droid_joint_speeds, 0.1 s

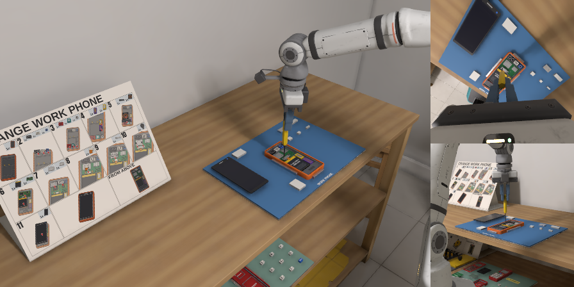R joints 2 22 91 0 67 -30, 597 -24 142, 0 0 -100, 47 -88 0, 13. Torso joints 347. Camera 306 948 775, 39 -72 -58, -88 -47 0

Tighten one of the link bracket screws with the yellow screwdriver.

[0.01, 0.00, -0.02, 0.00, 0.01, -2.09, 0.94, 0.000]
